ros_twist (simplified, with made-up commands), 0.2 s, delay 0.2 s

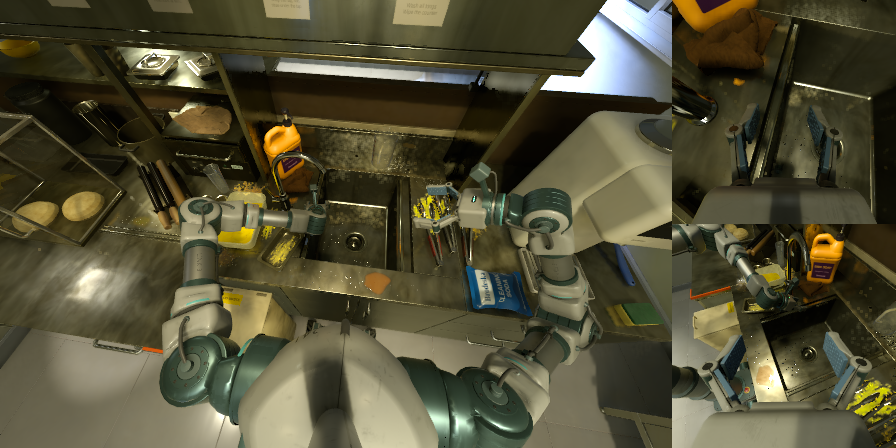R 413 -151 1231, 30 83 -47, 94 -35 -1, 96. L 611 160 911, 77 15 -62, 19 -98 0, 62. Base. Camera 72 8 1667, 51 7 -86, 13 -99 0

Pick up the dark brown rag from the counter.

right_twist: {linear: {x: 0.000, y: 0.000, z: 0.000}, angular: {x: 0.00, y: 0.00, z: 0.00}}
right_gripper: {position: 0.096}
left_twist: {linear: {x: 0.170, y: 0.084, z: 0.000}, angular: {x: 0.07, y: -0.19, z: 0.53}}
left_gripper: {position: 0.062}
cmd_vel: {linear: {x: 0.000, y: 0.000}, angular: {z: 0.00}}
